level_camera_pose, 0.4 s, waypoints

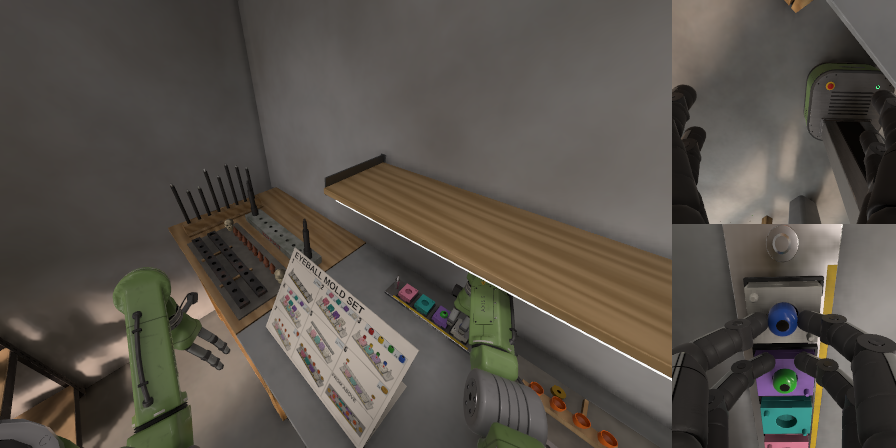R 391 692 416, 0 100 0, -72 0 -70, 20, tips 18 -19 147, 18 17 147, -18 16 146, -18 -15 146. L -354 607 276, 0 100 0, 100 0 -7, 126, tips 18 74 147, 18 -74 147, -18 -74 147, -18 74 147. Base. Camera 744, 0 59 80, 100 0 0
R598673354500600500428500430020t500500500i500500500m500500500r500500500 L412652319500600500600500493126t500500500i500500500m500500500r500500500 B500500500

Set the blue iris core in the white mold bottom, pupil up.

R598673354500600500428500430027t500496500i500505500m500503500r500497500
